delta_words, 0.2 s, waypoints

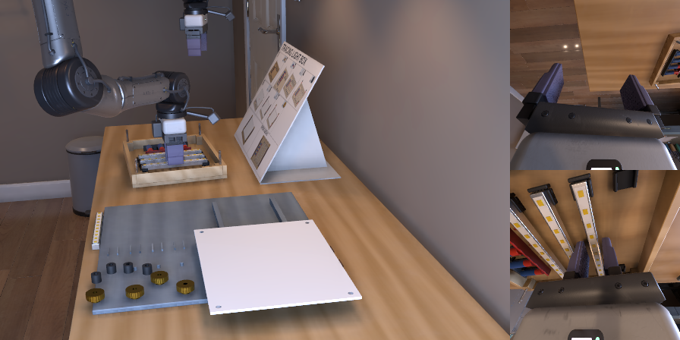R -207 484 1590, 0 100 0, 25 0 -97, 25. L -178 291 2057, 0 100 0, -9 0 -100, 94. Base. Camera 521, -1 31 95, 100 3 0

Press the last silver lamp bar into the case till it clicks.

R left 1 up 37 near 6 ccw 1 L right 0 B500500500
